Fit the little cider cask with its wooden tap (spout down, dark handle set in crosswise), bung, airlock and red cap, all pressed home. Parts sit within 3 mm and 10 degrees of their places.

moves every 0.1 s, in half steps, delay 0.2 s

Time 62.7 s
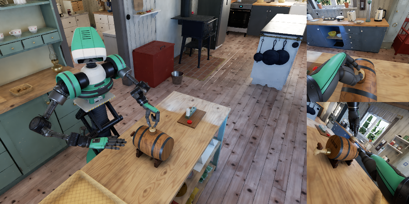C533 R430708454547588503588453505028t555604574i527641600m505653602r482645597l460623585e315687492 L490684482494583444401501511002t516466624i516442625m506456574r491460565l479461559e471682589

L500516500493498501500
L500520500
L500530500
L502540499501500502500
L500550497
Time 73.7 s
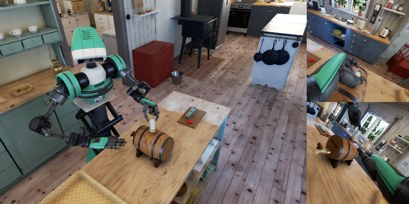C533 R430708454547588503588453505028t555604574i527641600m505653602r482645597l460623585e315688491 L489671482506563423400500492021t515478624i515428625m507456565r490458558l478459552e472684592

L499500498508500501500t501495499i501505499m500500501l500500501
L500504500508500501500t500499500i500501500m500500501
L502504499508500501500t500502500i499500500
L499502498508500501500t500496499i500506499m500500499r500500499
L499502498511500501500t500499500i500501500m500500499r500500501
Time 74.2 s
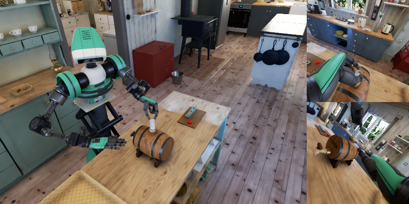C533 R430708454547588503588453505028t555604574i527641600m505653602r482645597l460623585e315688491 L490670482505571429400500492009t515470624i515436625m506457574r490459566l478461559e472679588

L500504500511500501500i500501500r500500501
L500504500508500501500t500495499i500504499m500500499r500500499l501500499
L500506500508500501500t500500501i500499500m500500501r501500500l501500500
L500510500t500496499i500504499m500499500r500500499
L500518500503500500500t500501501i500498501m500500501r500500501
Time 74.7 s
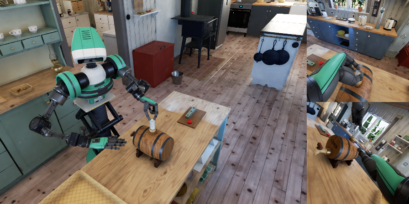C533 R430708454547588503588453505028t555604574i527641600m505653602r482645597l460623585e315688491 L490671482505577436400500492003t515467623i516441624m506457573r490459565l479461559e471676585

L500524500t500498499i500501500
L499534498t500495499i500504499m500500498r500500498l500499499
L500544497t500494499m500500497r500500497l500500498
L500552497m500500497l500500497
Lt500494498m500500497r500500497l500500498
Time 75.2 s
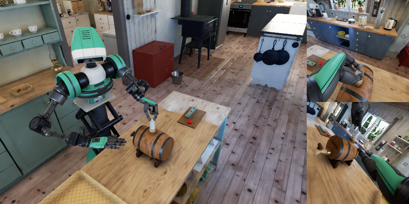C533 R430708455547588503588452505028t555604574i527641600m505653602r482645597l460623585e315688491 L490672482506577436400501492003t516467624i517441624m506456573r490459565l479461559e471677585

L500552494t499493498i499505499m500500497l500499498
Lt499492497i499506498m500500497r500499497
Lt499490497i499507498m500500497l501499498
L500546494
L500522494t499496499i499502500m500500501r500500501l501500500
L504496499t499500500i499498501m500500505r500501503l500500502
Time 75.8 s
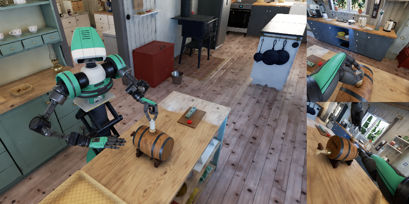C533 R429708455547588503588452505028t555604574i527641600m505653602r482645597l460623585e315688492 L490673483507576435400502492003t517467624i518441624m506456568r490459560l478460555e471678586

L520486517505504506500t499510500i498489501r500501505e517488514
L541484541500508503500t499518500i498481501m500499504r500501505l500500502
L555506564497512503500t499522500i498480501m500500502r500500502l500500502
L561532571496514501500t499514500i499487500m500500502r500500501
L565546573497514500500t500506500r500500501l500500502
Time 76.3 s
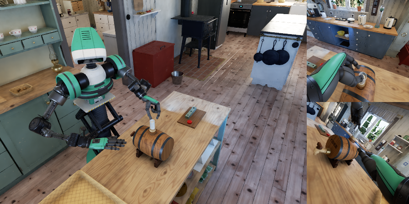C533 R430709454547588503588453505028t555604574i527641600m505653602r482645597l460623585e315688491 L494671486503578438400500495017t515475624i516431625m506456572r490460565l479460556e474677589

L564550572497514500500m500500501e522532597
L563550570497514503500l500501501e518524598
L564548572497514503500
L565548573497514500500
L564548572497512500500
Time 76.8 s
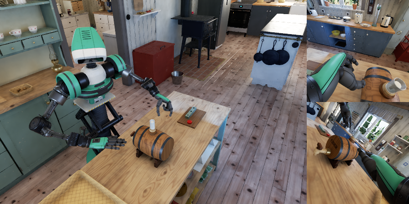C533 R430708454547588503588453505028t555604574i527641600m505653602r482645597l460623585e315688491 L510682505494576436400499508037t515489624i515418625m506456574r490460566l478460559e481686614

L564548572496512501500
L564550572496514501500e497498579
L564550572497514500500e497490571
L564548572497512500500
L564548572497512500500
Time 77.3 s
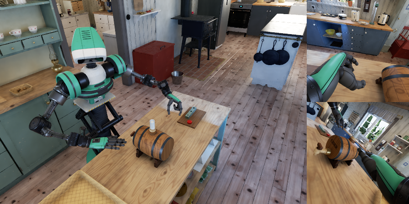C533 R430708454547588503588453505028t555604574i527641600m505653602r482645597l460623585e315688491 L528696525485574435402499521037t515489624i515418625m506456574r490460566l478461559e481689637

L564550572496514501500
L564550572496514501500
L563550570497514500500
L561550569497512500500
L560556567498512501500
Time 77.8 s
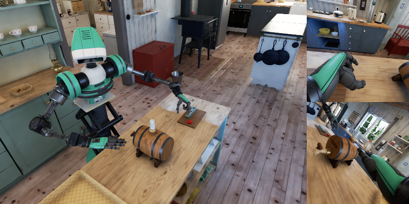C533 R430708454547588503588453505028t555604574i527641600m505653602r482645597l460623585e315688491 L545709544476572435406499533037t515489624i515418625m506456574r490460566l478461559e480687649

L555560558499512498500
L546562545499512498500
L527564522500510500500
L511558504500506500500
L503536497
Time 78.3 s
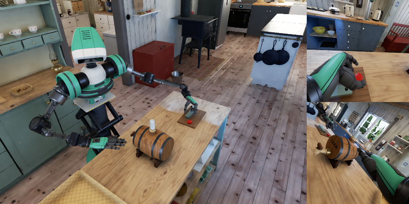C533 R430708455547588503588453505028t555604574i527641600m505653602r482645597l460623585e315688491 L561724560469571436410500544037t515489624i515418625m506456574r490460566l478461559e480688643

hold
hold
hold
L495514491
L490528482
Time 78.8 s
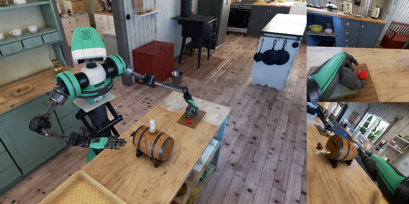C533 R430708454547588503588453505028t555604574i527641600m505653602r482645597l460623585e315688491 L562732561467570437411500546037t515489624i515418625m506456574r490460566l478461559e481689637

L489532481
L491528484499500498500t500497500i500503500
L492520488t500495500i500505500
L496510495i500505500
Lt500496500i500505500
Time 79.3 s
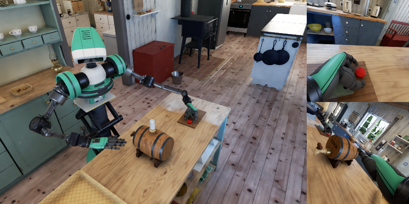C533 R430708454547588503588453505028t555604574i527641600m505653602r482645597l460623585e315688491 L560738557467570437411500546036t515488624i515418625m506456574r490460566l478461559e480691633

L500502500t499496500i500505500
Li500505500
Lt499496500i500505500
Lt499495500i500505500
Lt499495500i500505500
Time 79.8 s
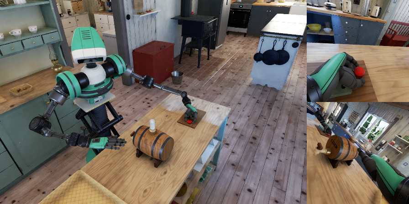C533 R430708454547588503588453505028t555604574i527641600m505653602r482645597l460623585e315688491 L560739556467570437411501546027t516483625i515426625m506456574r490460566l478461559e479692633

Lt499495500i500505500
Lt499495500i500506500
L499498498t499496499i500504499
L497478497t500491498i501509498m500500498r500500498l501500499
L496454495t501487497i502513496m500500497r500500497l501499497
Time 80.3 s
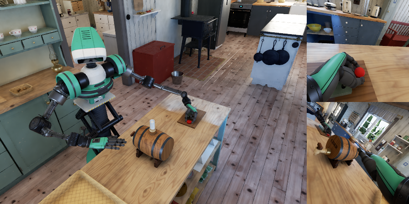C533 R430708454547588503588453505028t555604574i527641600m505653602r482645597l460623585e315688491 L560739556468570437411501546020t516479625i515431626m506456574r490460566l478461559e479692633

L485440486500498500500t501492498i501508498m500500497r500500497
L472438471500494500500t501494499i501506499m500500497r500500497l500500498
L455438454500492500500m500500497r500500497l500500498e500492543
L445438442500492500500t501491498i501508498m500500497r500500497l500500498
L439440439498492501500t501490498i501510497m500500497r500500497l500499498
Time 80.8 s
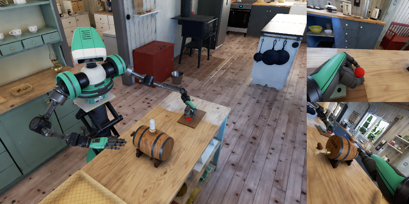C533 R430708455547588503588453505028t555604574i527641600m505653602r482645597l460623585e315688491 L557728553469571436410501544019t515478624i515432625m507456571r490460563l479460556e479691640

L441438437498492501500t501489498i501511497m500500497r500500497l500499498
L441438437498492501500t501488498i501512497m500500497l500499498
L441438437498490501500t501486497i502514496m500500497r500499498l500499498
L441440437500490503500l500499498
L441440437501492502500m500499498
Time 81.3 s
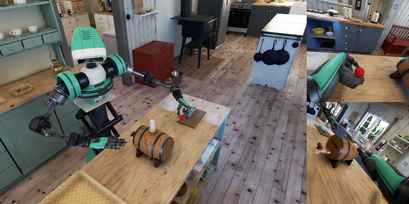C533 R430708454547588503588453505028t555604574i527641600m505653602r482645597l460623585e315688491 L541712536474570434407501537019t516478624i515432625m507456566r490460558l478459553e479689645

L441438437500492500500i501513497r499499499
L442438439500492500500
L442440439500490500500
L441440437498490501500r500498499
L441440437500492500500t501491499i502509498
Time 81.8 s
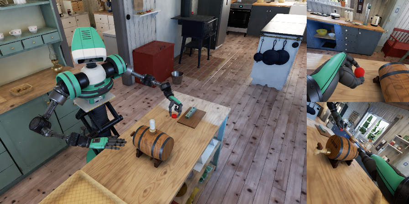C533 R430708454547588503588453505028t555604574i527641600m505653602r482645597l460623585e315688491 L525695519479570432404500529019t516478624i515432625m507455563r490459557l478458551e481690635

L441440437500492500500t500495499i501506499
L441440437500490500500m500500501r500500501l501501501e500478423
L441440437500490500500m500500502e499472422
L441442437500490500500
L440446436500490500500
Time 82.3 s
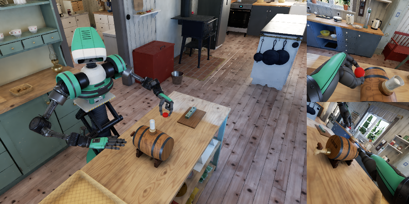C533 R430708454547588503588453505028t555604574i527641600m505653602r482645597l460623585e315688491 L509679503486570430402500520020t516478624i515432625m507455563r490457556l478458551e481687616

L441452437500492500500
L446466443500492500500
L459496459500494500500
L472522471500496500500
L488522486
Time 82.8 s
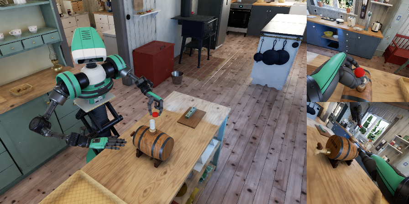C533 R430708454547588503588453505028t555604574i527641600m505653602r482645597l460623585e315688491 L494666486492570429401500511020t516478624i515431625m507455565r490457557l479459552e476679595

hold
hold
hold
L498508501501500502500
L498516501e501500504
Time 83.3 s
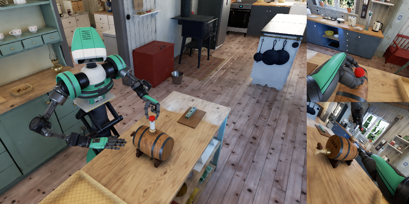C533 R430708454547588503588453505028t555604574i527641600m505653602r482645597l460623585e315688491 L490669482493570429400500510020t516478624i515431625m507455565r490457557l479459552e474680592

L500518500
L501514502500498500500
L500516503
L500514500
L500510500
